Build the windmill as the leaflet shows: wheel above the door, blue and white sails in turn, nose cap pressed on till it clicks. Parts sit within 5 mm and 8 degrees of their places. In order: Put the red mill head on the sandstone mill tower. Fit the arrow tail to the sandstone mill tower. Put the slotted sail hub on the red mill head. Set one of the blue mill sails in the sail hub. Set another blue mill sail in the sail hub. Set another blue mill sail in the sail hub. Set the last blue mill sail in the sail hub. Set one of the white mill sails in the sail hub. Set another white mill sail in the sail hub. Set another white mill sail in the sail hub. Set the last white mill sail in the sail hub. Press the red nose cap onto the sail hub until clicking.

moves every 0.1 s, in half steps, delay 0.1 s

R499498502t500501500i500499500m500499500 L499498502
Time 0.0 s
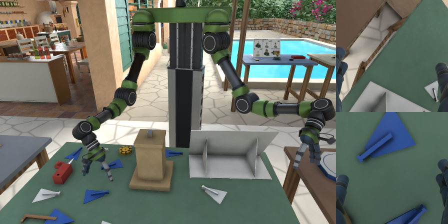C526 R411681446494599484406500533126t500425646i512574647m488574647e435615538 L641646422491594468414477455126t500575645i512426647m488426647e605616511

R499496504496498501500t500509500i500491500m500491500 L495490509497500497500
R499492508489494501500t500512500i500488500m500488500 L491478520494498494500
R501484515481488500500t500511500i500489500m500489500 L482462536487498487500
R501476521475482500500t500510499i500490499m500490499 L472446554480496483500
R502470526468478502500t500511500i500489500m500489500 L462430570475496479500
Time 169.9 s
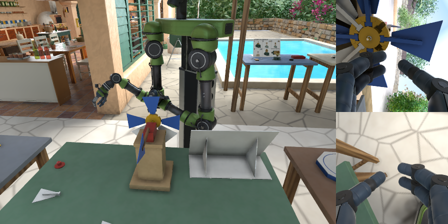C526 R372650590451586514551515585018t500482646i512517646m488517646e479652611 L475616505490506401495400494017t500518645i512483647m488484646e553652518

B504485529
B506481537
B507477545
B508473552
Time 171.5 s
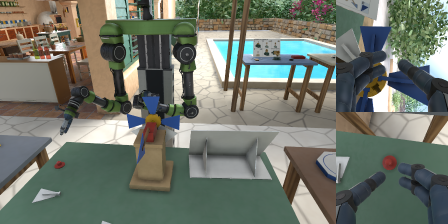C526 R351650497455586477479515597018t500482646i512517646m488517646e417652587 L485616506561506421500400493017t500518645i512483647m488484646e534652568

B514460579
B513462575
B512465569
B511468564
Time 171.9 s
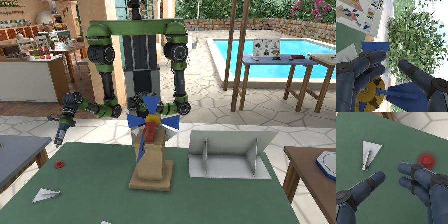C526 R359650468462586467458515589018t500482646i512517646m488517646e403652570 L488616507577506437502400493017t500518645i512483647m488484646e521652579

B509470558
B508474551
B507478543
B506482536
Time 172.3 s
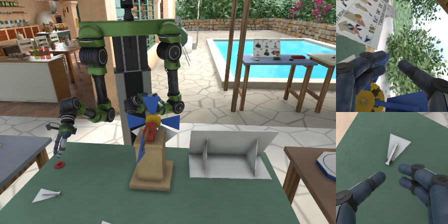C526 R369650449468586462444515581018t500482646i512517646m488517646e395652556 L489616508586506450503400493017t500518645i512483647m488484646e510652585

B504486528
B503490519
B501495510
hold
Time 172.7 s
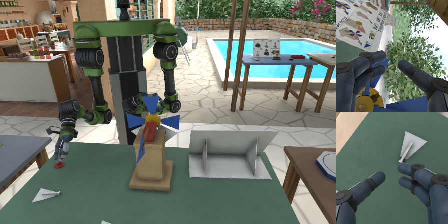C526 R374651441470586459438515577018t500482646i512517646m488517646e392652549 L490616509590506456504400493017t500518645i512483647m488484646e504652587

hold
hold
hold
hold
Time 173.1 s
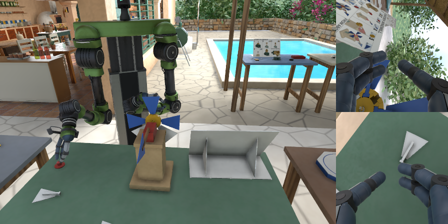C526 R375650441470586459438515577018t500482646i512517646m488517646e392652549 L491616509590506457504400493017t500518645i512483647m488484646e504652587

R492508498504506495500 L524498504501494504500
R485518495508512490500 L552498509501486509500
R474532489513522485500 L589496517504476514500
R466542487517528480500 L616496525505468518500
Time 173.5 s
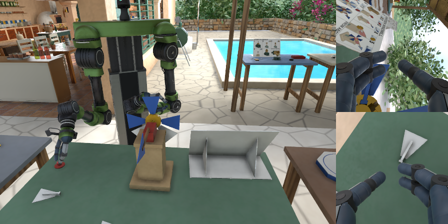C526 R373652441472588462441515580018t500482646i512517646m488517646e392652548 L495616510591509461507400493017t500518645i512483647m488484646e504652588

R461548485520534477500 L629494536503462522500
R457550484521536475500 L635496544503460522500
R455552483523536476500 L636494549505462523500
R455552483523536476500 L635494550508464520500
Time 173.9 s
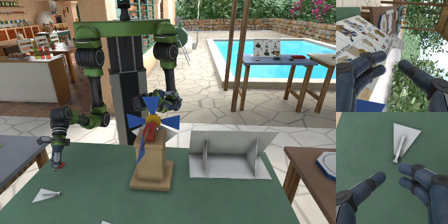C526 R367660438478595477459512590018t500482646i512517646m488517646e390652541 L516616515596521480520402493017t500518645i512483647m488484646e505651593

R456552481521536475500 L636494547515468520500
R457552484521536475500 L638494541520470517500
R455554483521536475500 L642494536525478514500
R457558484521534475500 L642494530527484513500
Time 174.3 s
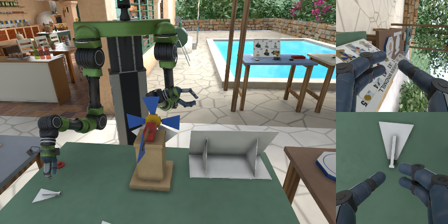C526 R360669435489599493479504598018t500482646i512517646m488517646e387652532 L538615523595532500532406490017t500518645i512483647m488484646e502650599

R464566488517528480500 L643492526529490509500
R477568494511520487500 L642490523527496507500
R488552498506510494500 L642486523522500503500
R496528501 L641482527515504499500
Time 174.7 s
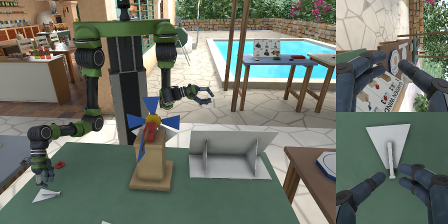C526 R355680433499600504494496600018t500482646i512517646m488517646e384650526 L561614527592537511538410478017t500518645i512483647m488484646e494650601

L639472531505506491500
L636464534495506484500
L635456538487506477500
L632452541482506473500
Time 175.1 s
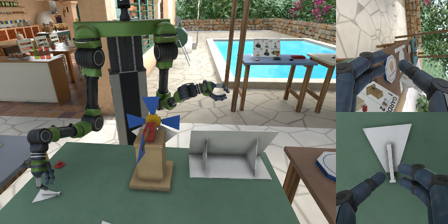C526 R355682433500600504495496600018t500482646i512517646m488517646e384650526 L583610532594533511534410474017t500518645i512483647m488484646e488651596

L631452545476510469500
L631452545474514470500
L629460542473520472500
L628468540474524477500
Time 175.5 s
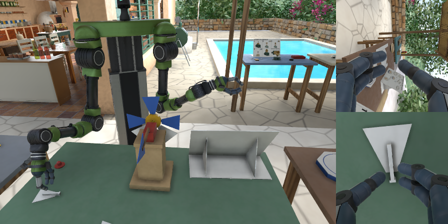C526 R355682433500600504495496600018t500482646i512517646m488517646e384650526 L602603538598520504520404483017t500518645i512483647m488484646e487652588

L629492538477530486500
L630514540482532496500
L628538546487532508500
L624556551493528516500
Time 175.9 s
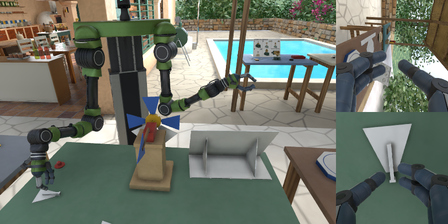C526 R355682433500600504495496600018t500482646i512517646m488517646e384650526 L625601544598510485509401495017t500518645i512483647m488484646e496652581

L615568559495526522500
L610576563498524525500
L605578572501524523500
L600574579503524518500
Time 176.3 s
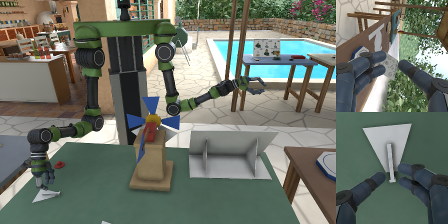C526 R355682433500600504495496600018t500482646i512517646m488517646e384650526 L642610551594519472518402496017t500518645i512483647m488484646e508652579

L597558589504524506500
L594536600502522492500
L583508611500516481500
L570486620497510472500
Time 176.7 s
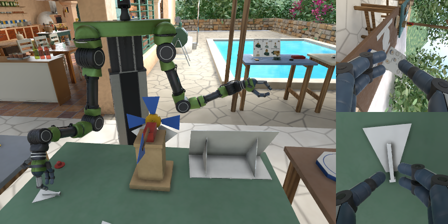C526 R355682433500600504495496600018t500482646i512517646m488517646e384650526 L660621567588524459522403491017t500518645i512483647m488484646e522649583

L549472613495502471500
L533470597494498473500
L517476564495498482500
hold
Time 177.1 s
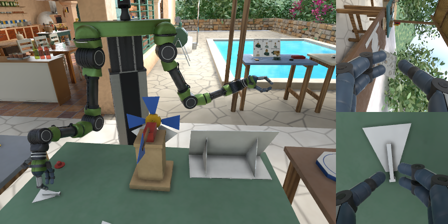C526 R355682433500600504495496600018t500482646i512517646m488517646e384650526 L668618582589510456508401492017t500518645i512483647m488484646e534644589

hold
hold
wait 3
R497500501 L496498501
R496500501
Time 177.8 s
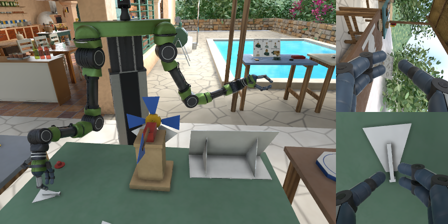C526 R355682433500600504495496600018t500482646i512517646m488517646e384650526 L669616586590506456504400493017t500518645i512483647m488484646e535643591

hold
hold
hold
R497526501500502500500 L497498501
R497550501
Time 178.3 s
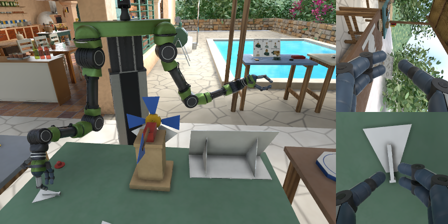C526 R355682433500600504495496600018t500482646i512517646m488517646e384650526 L668616586590506456504400493017t500518645i512483647m488484646e535643591

R499564504
R499560502
R499548502
R499534502
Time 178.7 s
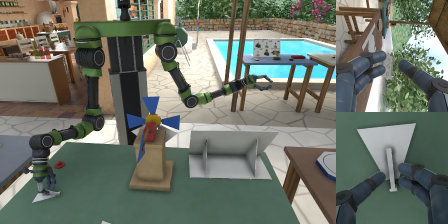C526 R355691433500600505496495600018t500482646i512517646m488517646e385651527 L668616586590506456504400493017t500518645i512483647m488484646e535643591

hold
R497508501
hold
hold
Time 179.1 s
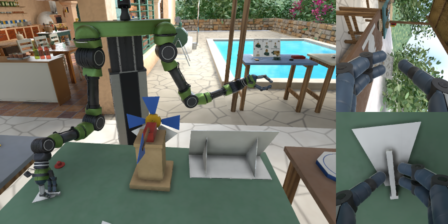C526 R355695433500600504496496600017t500482645i512517646m488517646e385651528 L668616586590506456504400493017t500518645i512483647m488484646e535643591

Rt500504500i500496500m500496500
Ri500495500m500495500
Rt500504500
R499504504t500504500i500495500m500495500
Rt500504500i500495500m500495500
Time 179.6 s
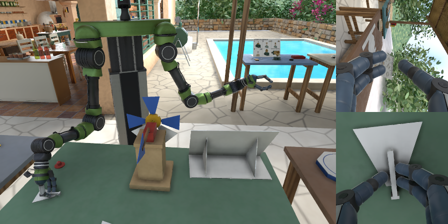C526 R355695433500600504496496600010t500486645i512513647m488513647e385651528 L668616586590506456504400493017t500518645i512483647m488484646e535643591

Rt500504500i500499500m500500499
Rt500504501i500501500m500501500
Rt500506497i500494497m500493497
Rt500513493i500486494m500486495
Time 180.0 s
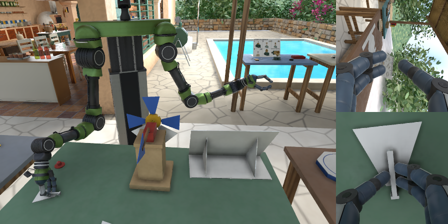C526 R355695433499600504496496600006t500489646i512512647m488513647e385651528 L669616586590506456504400493017t500518645i512483647m488484646e535643591

Rt500518489i500481492m500481492
hold
Ri500484493m500484493
R497498501
R497484501
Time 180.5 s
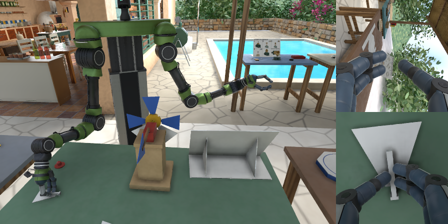C526 R355695433500600504496496600002t500490644i512509646m488510646e385651528 L668616586590506456504400493017t500518645i512483647m488484646e535643591

R499466504
R508436515499496508500
R517416531500490519500
R526420549500484532500
